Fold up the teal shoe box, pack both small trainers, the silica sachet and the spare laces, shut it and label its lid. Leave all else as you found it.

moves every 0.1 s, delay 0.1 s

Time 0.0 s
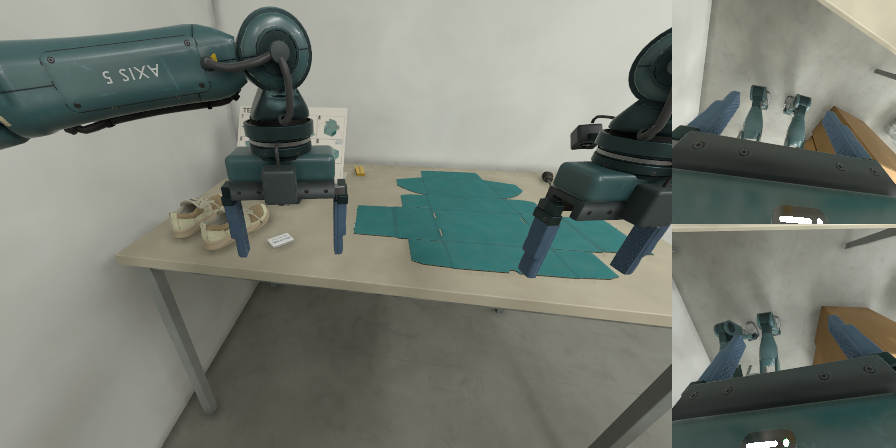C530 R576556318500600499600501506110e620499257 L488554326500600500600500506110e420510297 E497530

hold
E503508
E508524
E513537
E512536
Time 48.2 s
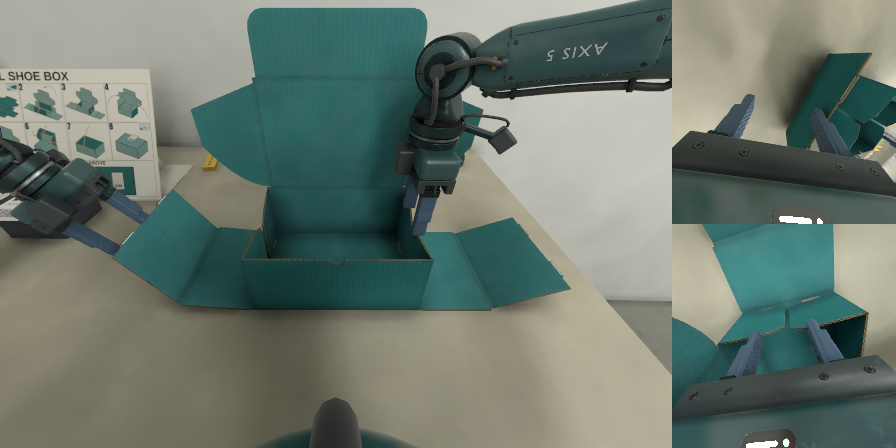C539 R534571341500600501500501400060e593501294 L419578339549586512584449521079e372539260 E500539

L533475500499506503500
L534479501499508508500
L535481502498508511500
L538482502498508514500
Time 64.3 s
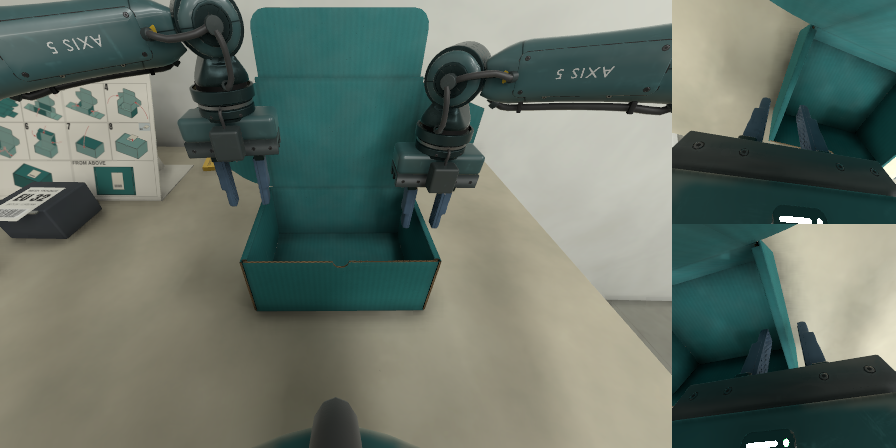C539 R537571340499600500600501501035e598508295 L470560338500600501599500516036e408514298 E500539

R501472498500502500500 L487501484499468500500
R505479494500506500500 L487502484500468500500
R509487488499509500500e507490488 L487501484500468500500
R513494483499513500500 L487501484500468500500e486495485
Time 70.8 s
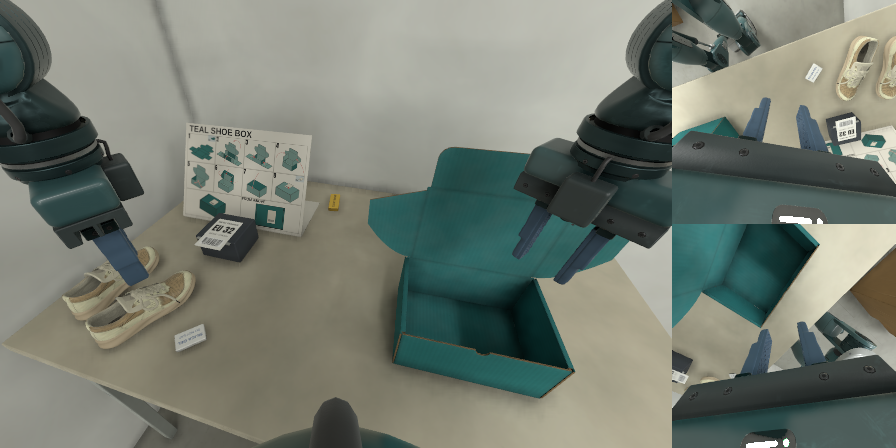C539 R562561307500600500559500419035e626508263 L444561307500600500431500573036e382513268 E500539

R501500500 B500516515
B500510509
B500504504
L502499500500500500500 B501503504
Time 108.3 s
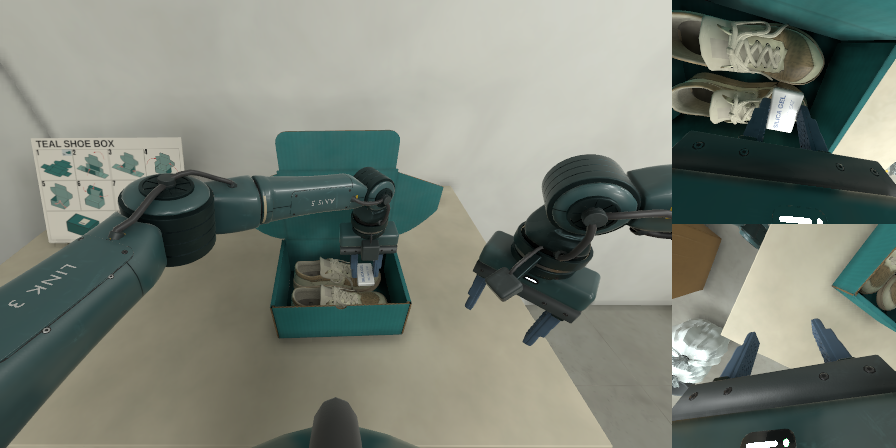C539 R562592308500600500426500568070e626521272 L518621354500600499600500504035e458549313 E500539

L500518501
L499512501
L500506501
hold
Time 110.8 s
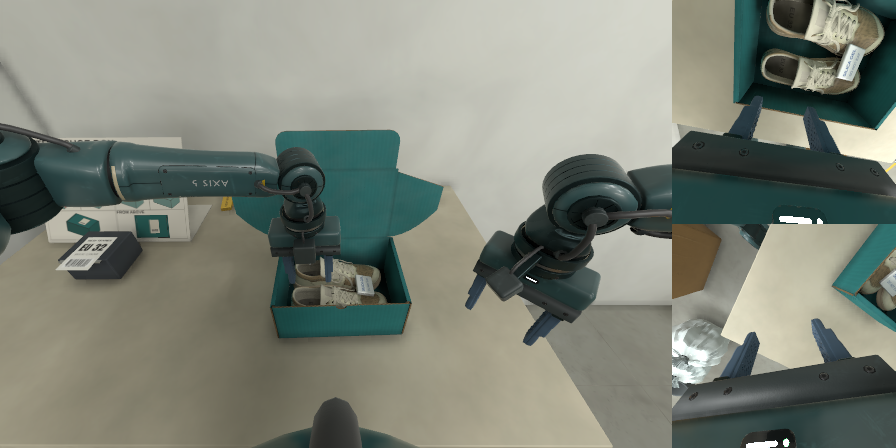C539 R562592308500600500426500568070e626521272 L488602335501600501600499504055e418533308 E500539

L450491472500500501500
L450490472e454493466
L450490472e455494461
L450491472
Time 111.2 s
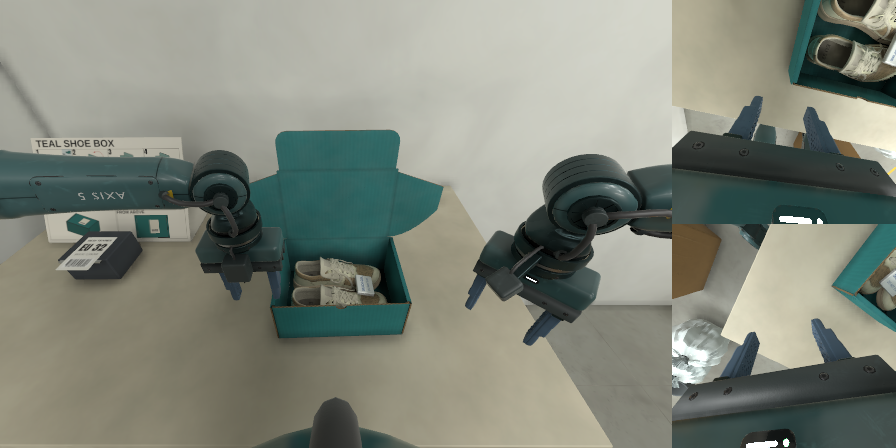C539 R562592308500600500426500568070e626521272 L467598323500600501600500504055e397531295 E500539

L450491472
L456492475
L466493480
L478496488
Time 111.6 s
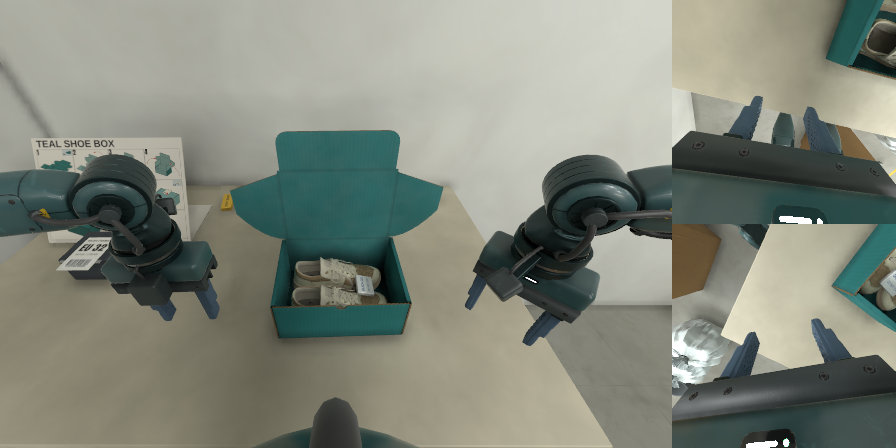C539 R562592308500600500426500568070e627521272 L446594311501600501600499504055e380532275 E500539

L490498495
hold
hold
hold
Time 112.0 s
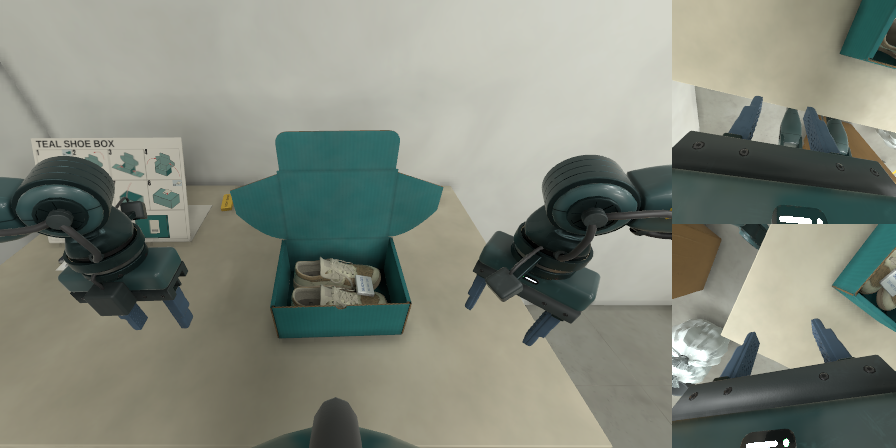C539 R562592308500600500426500568070e626521272 L440592307500600500600500504055e376533268 E500539

B500502502
B501505508
B502510516
B503516524
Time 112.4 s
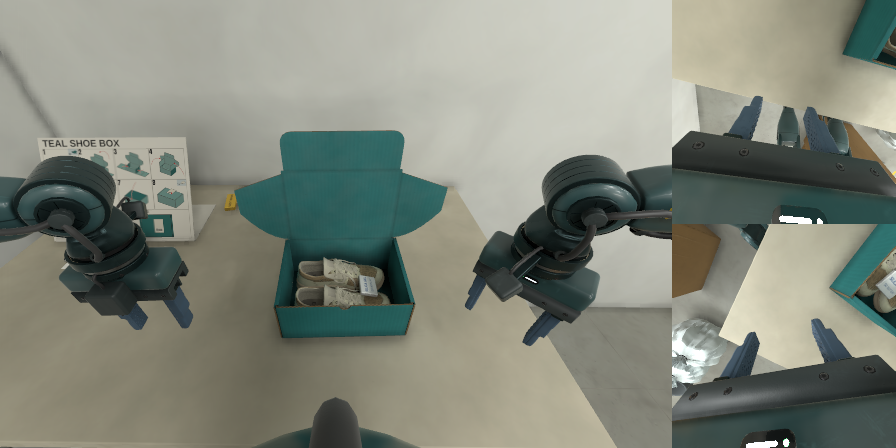C539 R562592308500600500426500568070e627521271 L440592307500600500600500504055e376533269 E500539

B504522531
B504526538
B504529544
B505532549
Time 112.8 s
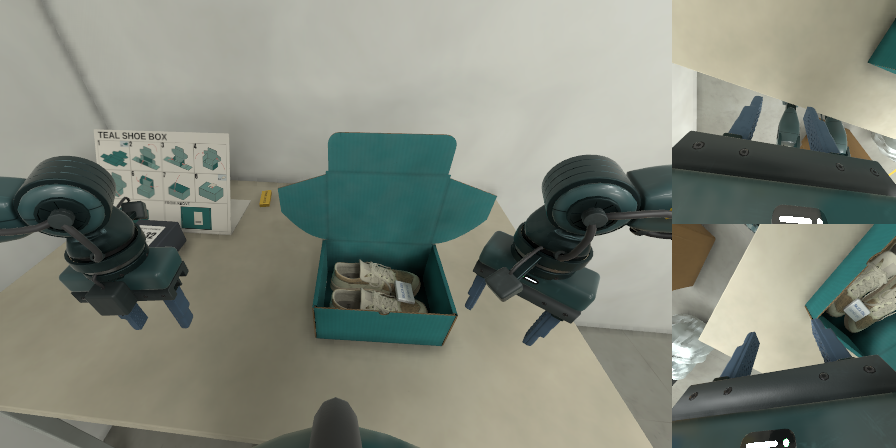C539 R562592308500600500426500568070e629521269 L440592307500600500600500504055e378533270 E500539

B505535552
B505536554
B505536555
B505536554
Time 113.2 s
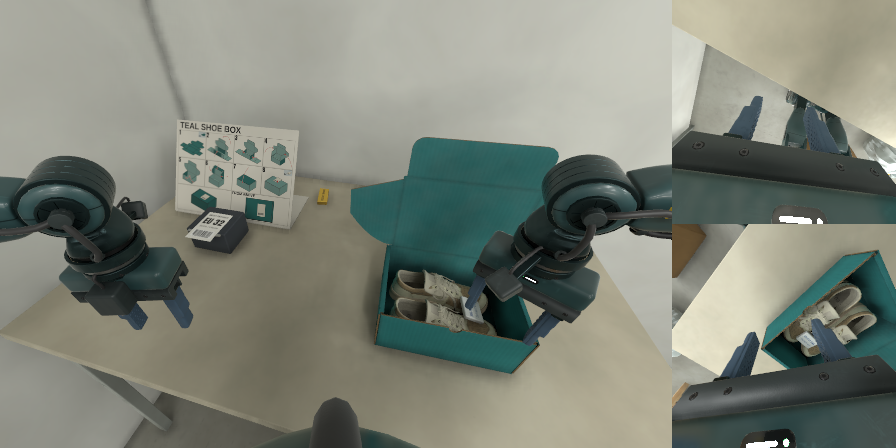C539 R562592308500600500426500568070e629521269 L441592307500600500600500504055e379533271 E500539

B505535552
B505533549
B505530545
B504526540
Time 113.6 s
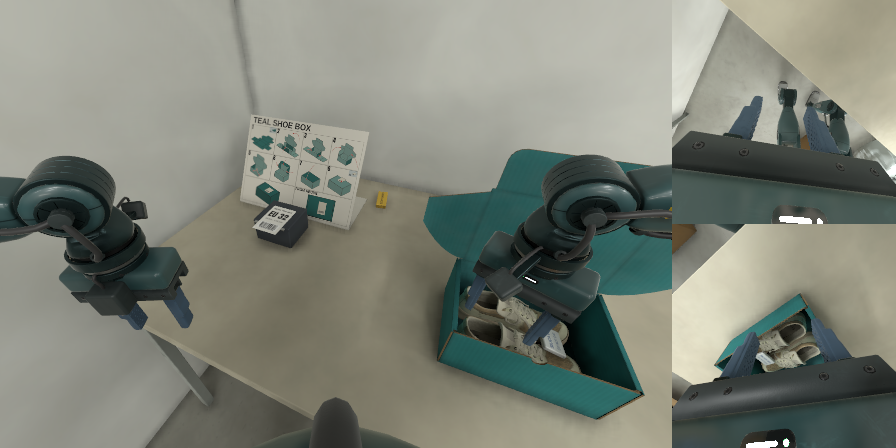C539 R562592308500600500426500568070e629521269 L441592307500600500600500504055e378533270 E500539

B503521533
B503516526
B502511518
B501506509
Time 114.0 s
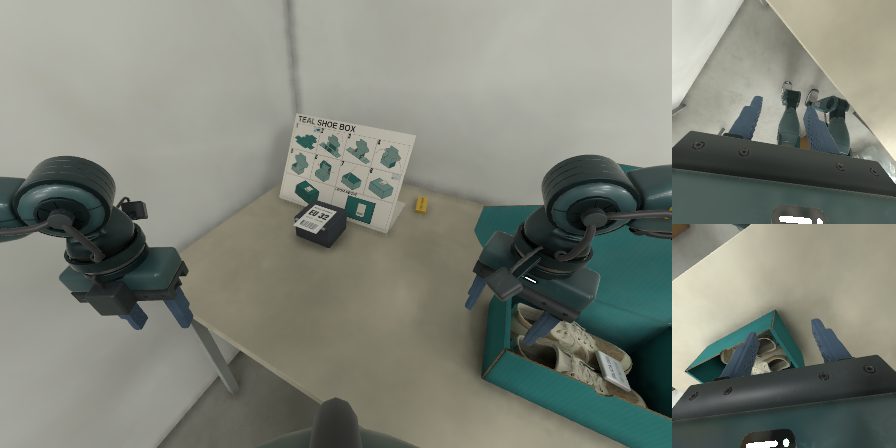C539 R562592308500600500426500568070e628521271 L441592307500600500600500504055e377533269 E500539

B502504506
B507506513
B514511527
B521518541
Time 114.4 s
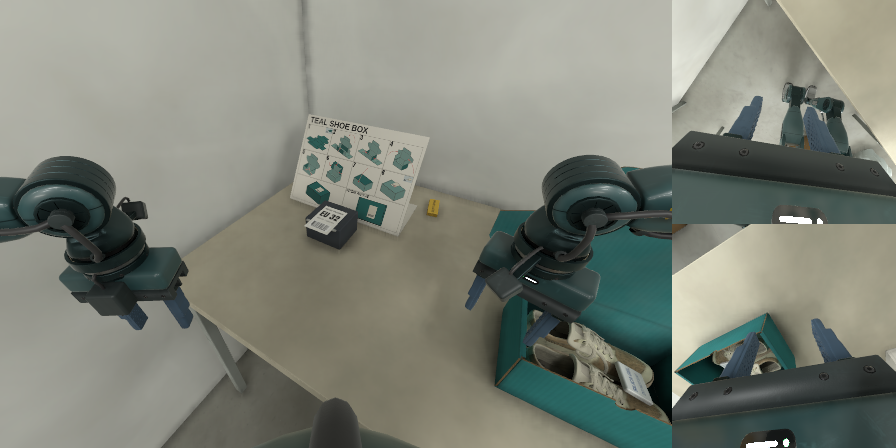C539 R562592308500600500426500568070e627521270 L440592307500600500600500504055e376534270 E500539

B527524553
B531529562
B534532569
B535533572
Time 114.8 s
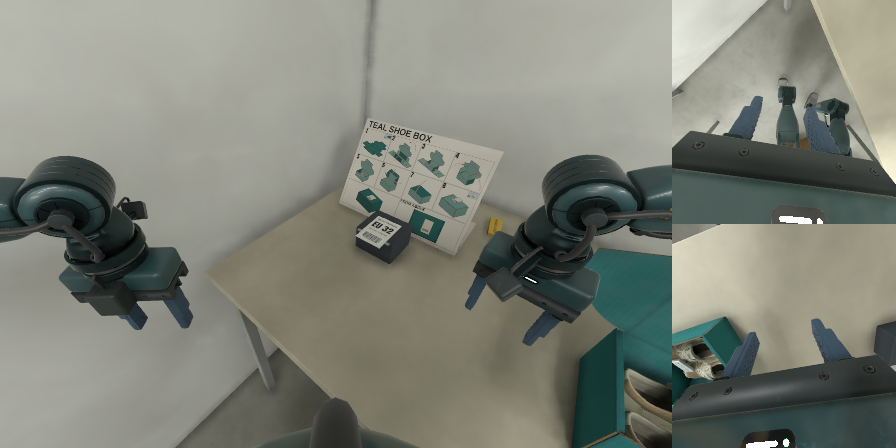C539 R562592308500600500426500568070e629521266 L440592307500600500600500504055e378533270 E500539

B535533573
B534532570
B531529564
B527525556
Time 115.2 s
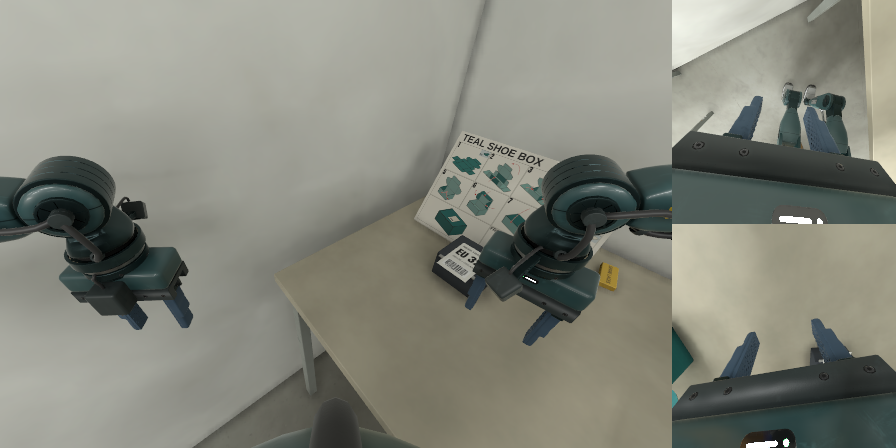C539 R562592308500600500426500568070e629521267 L440592307500600500600500504055e379533270 E500539

B522520545
B516514532
B509508518
hold
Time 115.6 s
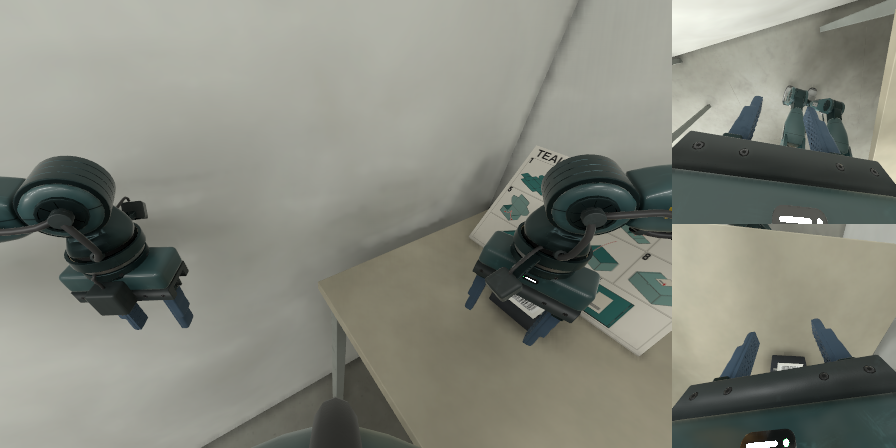C539 R562592307500600500426500568070e627521270 L441592307501600500600499504055e377533269 E500539

hold
hold
hold
hold
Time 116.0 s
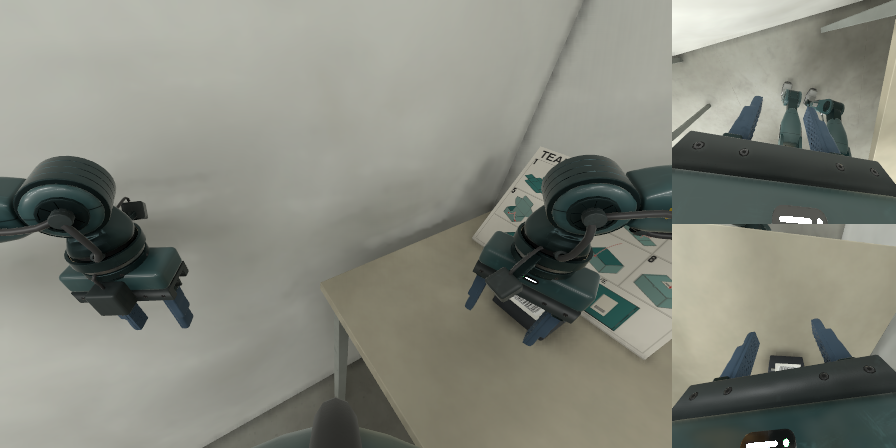C539 R562592308500600500426500568070e626521272 L440592307500600500600500504055e376533269 E500539

hold
hold
R513494502502500499500
R527487505503500497500
R541481508505500495500
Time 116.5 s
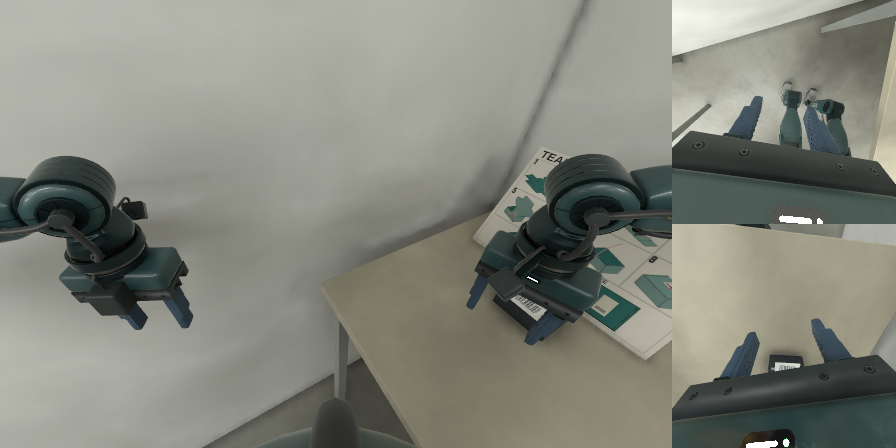C539 R564591308501600501426500568070e628522270 L441592307500600500600500504055e376533268 E500539

R551477510506500494500
R555478509507500493500
R556481508507500493500
R557487507506500494500
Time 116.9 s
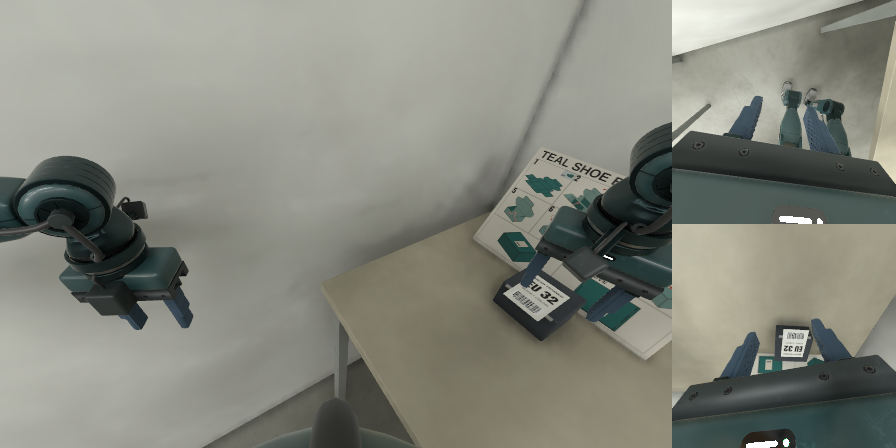C539 R584582312509599510426500567070e635529255 L440592307500600500600500504055e376533269 E500539

R557493505505501495500
R557501502504501496500
R558506501503500496500
R558513499502500496500
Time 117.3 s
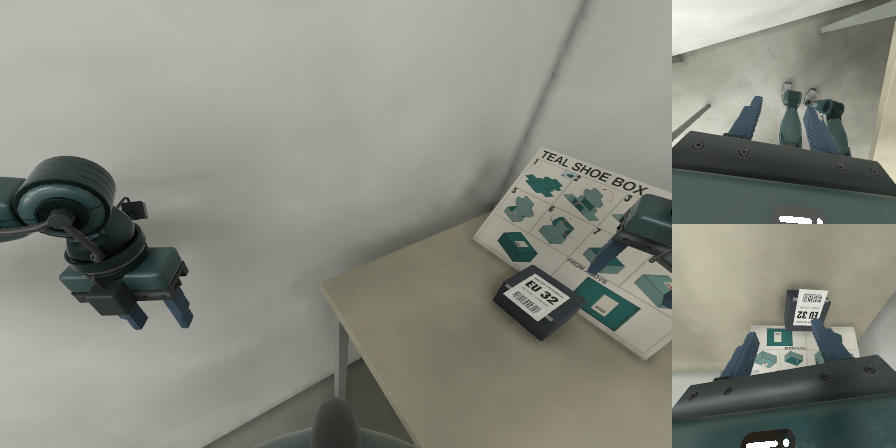C539 R609579314515597518427499568070e638541241 L440592307500600500600500504055e376533269 E500539

R557517497502500497500
R558520496502500498500e497522476
R558521496502500498500e496520481
R558521497502500497500e496516486
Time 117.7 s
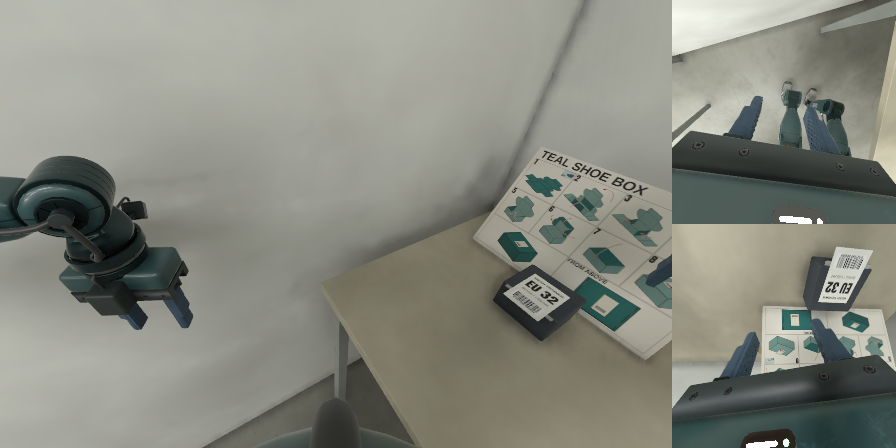C539 R633585313518596521426500568070e637551230 L440592307500600500600500504055e376533269 E500539

R557520497503500497500
R557520497
R558521497502500498500
R558521497502500497500e500500501
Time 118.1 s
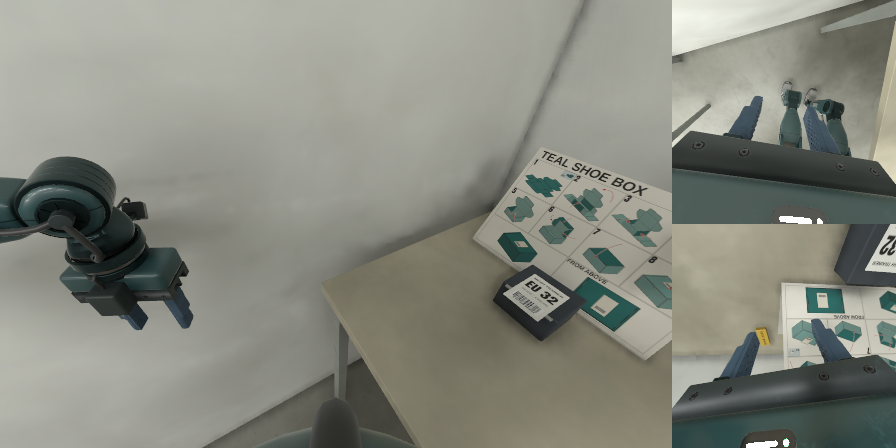C539 R658594312521595523426500568070e636556225 L440592307500600500600500504055e376534269 E500539

R557520497502500497500e501498506
R557519498503500497500e504487512
R556521499503500497500e505479518
R551523505506500494500e505477521
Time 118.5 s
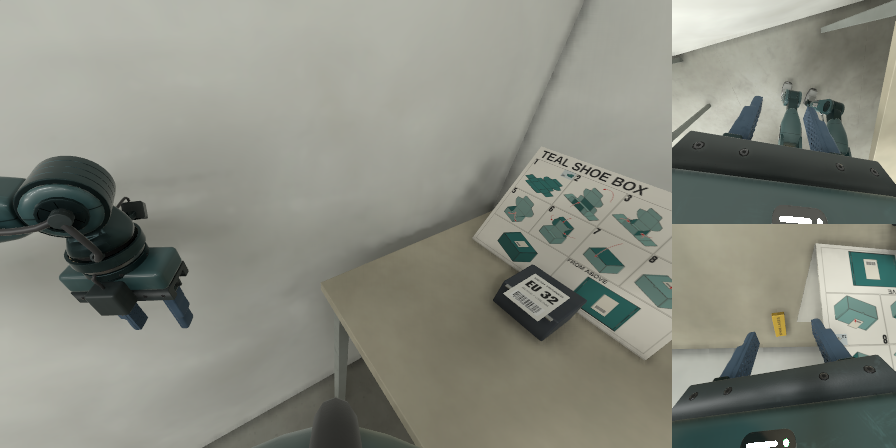C539 R683603310523594526426500567070e637553228 L440592307500600500600500504055e376533269 E500539

R546526513509501491500e503479526
R538530523513501487500
R530532531517500484500
R522529529516500485500e497503534 Le500500501
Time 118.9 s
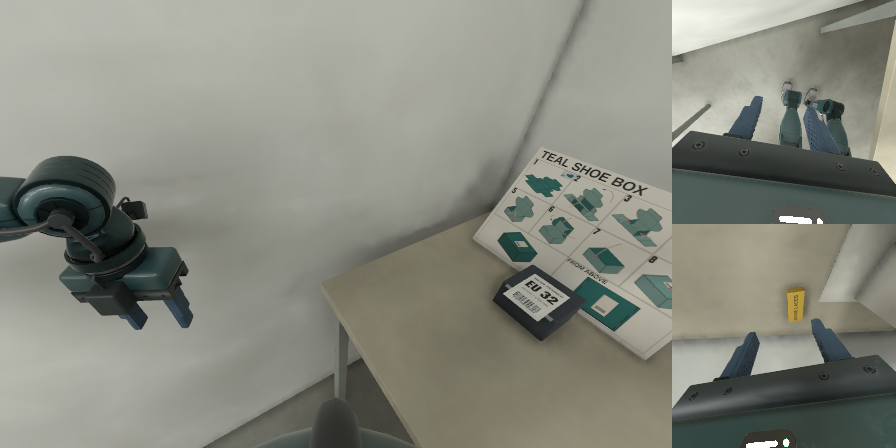C539 R702615315534587537426500568070e638545239 L440592307500600500600500504055e376533269 E500539

R515522524513501487500e495511529
R506514514508501492500
R501505506
hold
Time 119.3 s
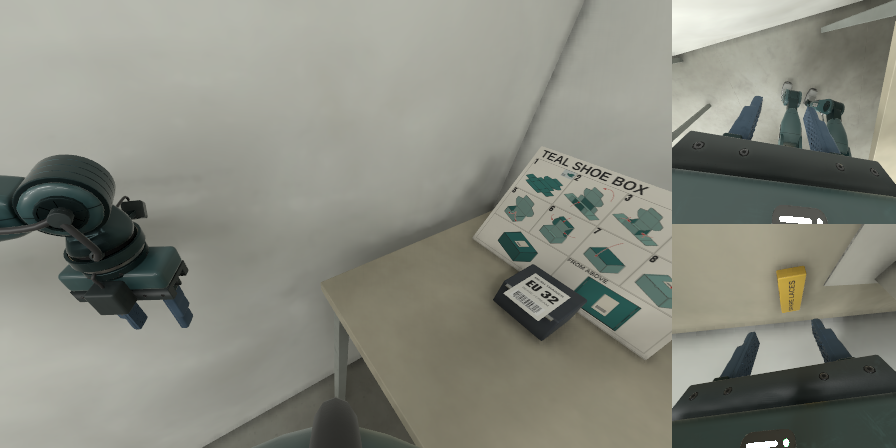C539 R709625324548571551427500568070e637546250 L440592307500600500600500504055e376533268 E500539

hold
hold
hold
R499509502
R498519504
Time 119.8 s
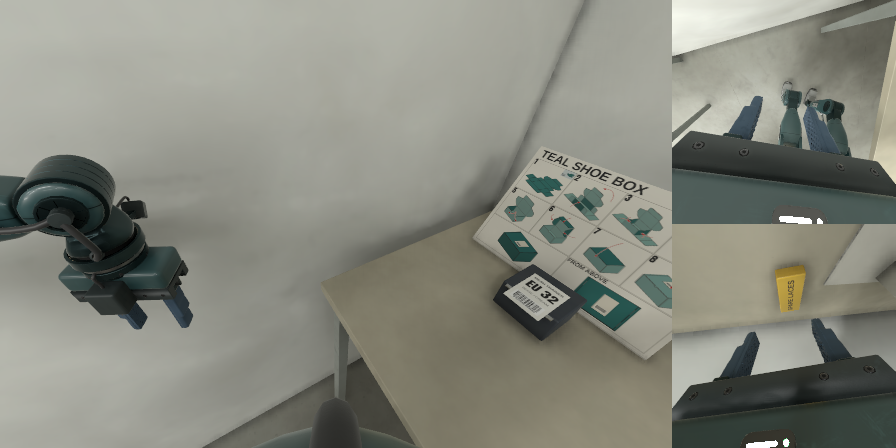C539 R709625325548571552427500568070e637547251 L440592307500600500600500504055e376533269 E500539

R496525507
R495525509
R496521508
R497516504
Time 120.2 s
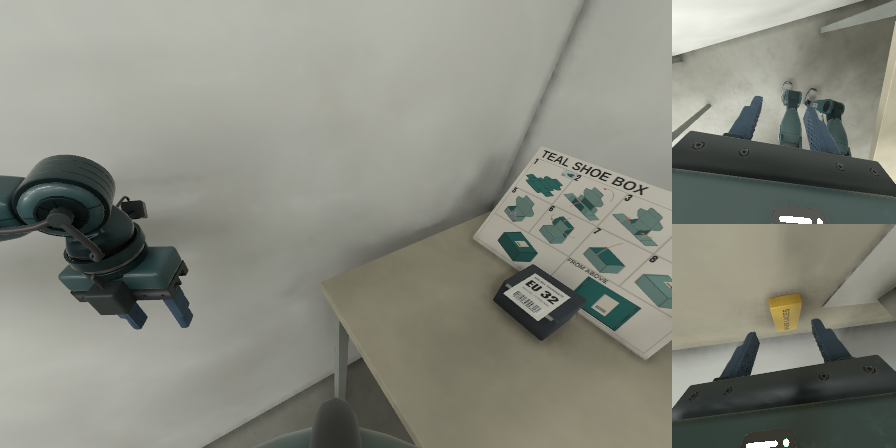C539 R707636328548571552427500568070e634553257 L440592307500600500600500504055e376533269 E500539

R499512502
R500509501
R500506500
hold
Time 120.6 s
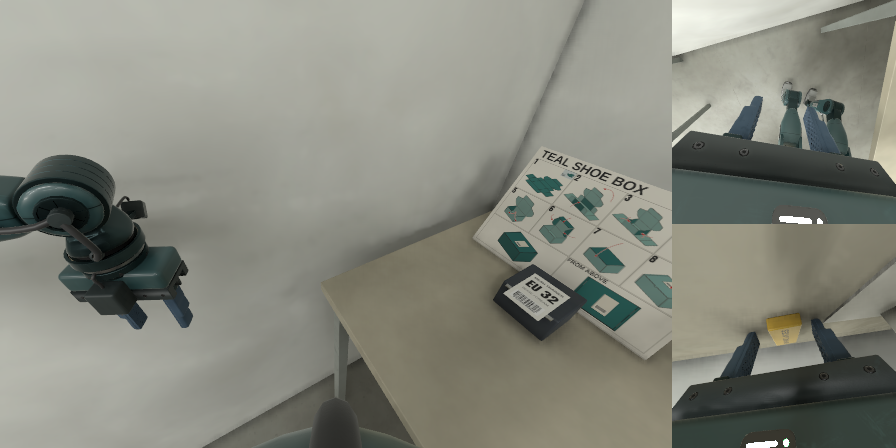C539 R707640328548571552427500568070e633559259 L441592307500600500600500504055e376533269 E500539

hold
hold
R500501500500500500463
R499500500
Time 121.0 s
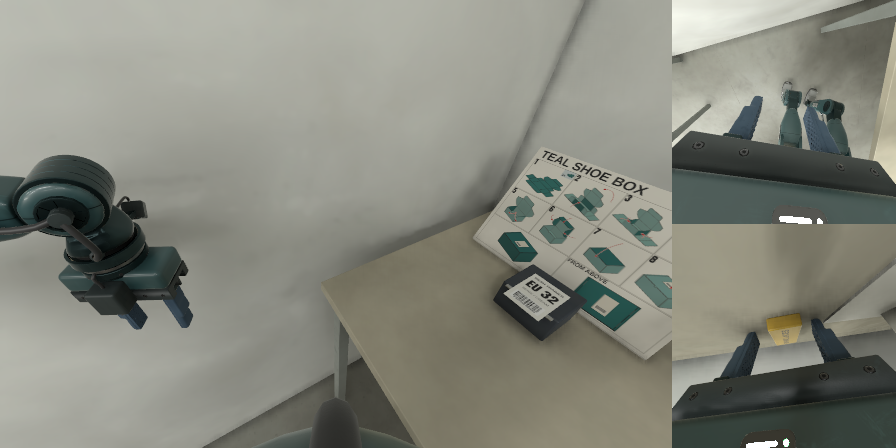C539 R707640328549570552427500568069e633559260 L441592307500600500600500504055e376533269 E500539

hold
hold
hold
hold
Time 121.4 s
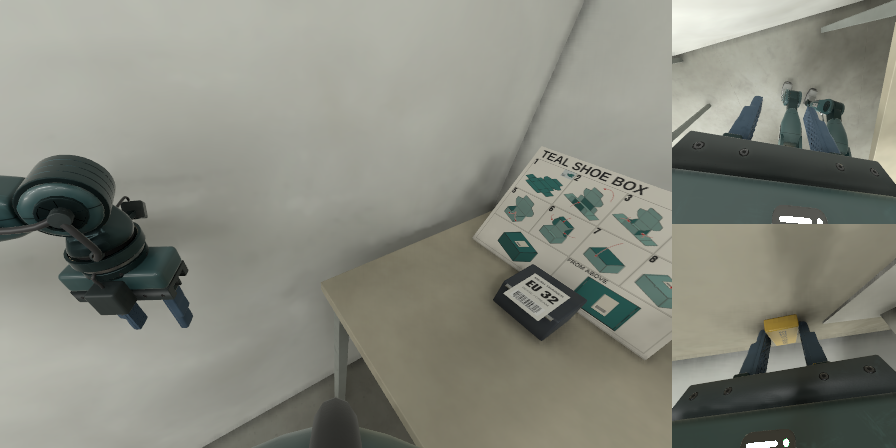C539 R706640328548571552427500568035e633559259 L440592307500600500600500504055e376533269 E500539

hold
hold
R501490500500500500496
R502479498
R505468491
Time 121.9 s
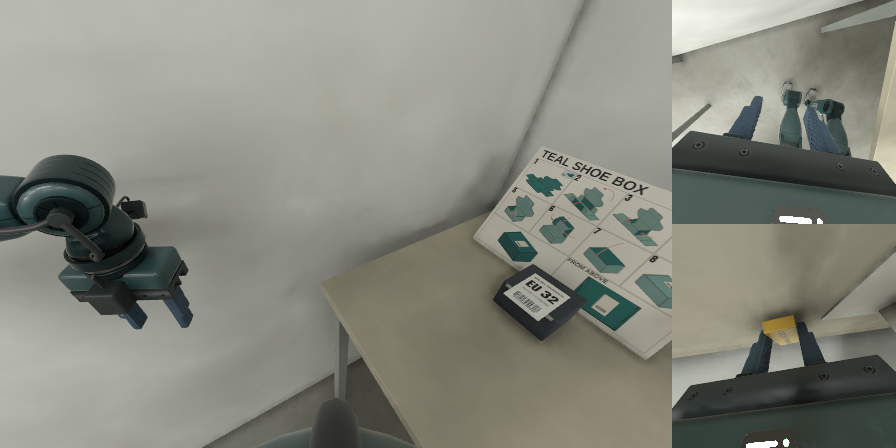C539 R706638328548570552427500568034e633557259 L440592307500600500600500504055e376533269 E500539

R507464486500500501500
R507467485500500501506e507482471
R505473489
R504483494
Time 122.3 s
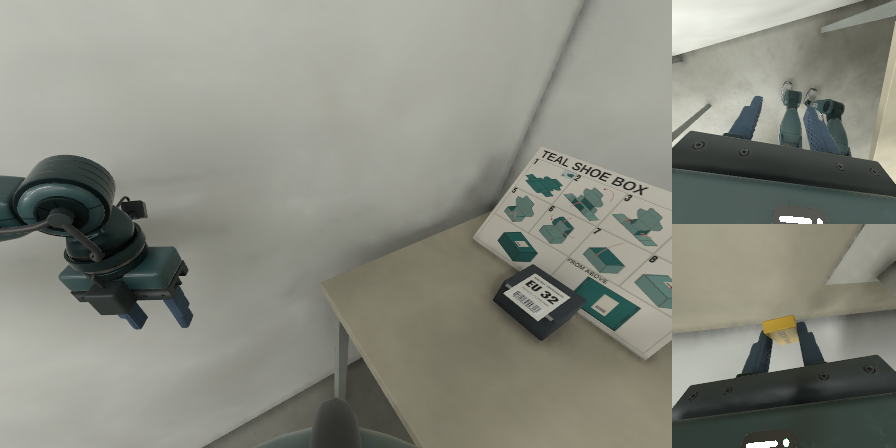C539 R709623323548571552427500568033e637547250 L440592307500600500600500504055e376533269 E500539

hold
hold
hold
R496488495494496501500
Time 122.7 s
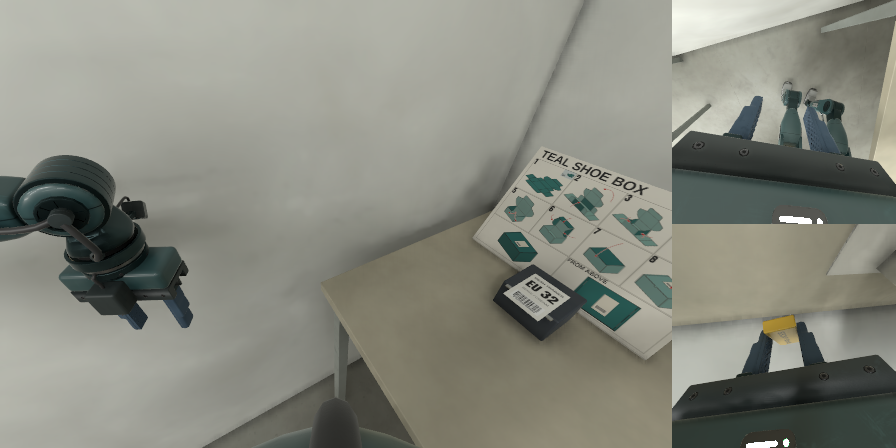C539 R710621322548571552427500568033e637545246 L440592307500600500600500504055e376533269 E500539

R491476489488491503500
R484465484482486504500
R477460481478483505500
R469462479479483506500
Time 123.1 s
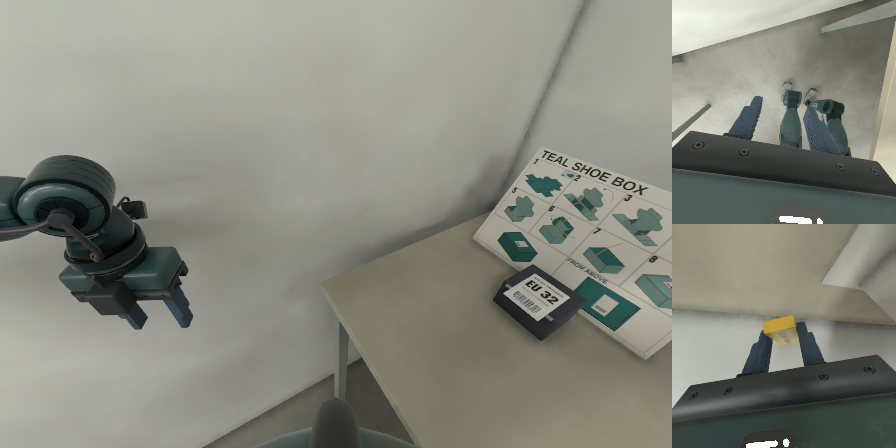C539 R705609317538582543417510555033e638544239 L440592307500600500600500504055e376533269 E500539

R462470480481484506500
R453479482484485506500
R445486484486486506500
R440491485488488506500
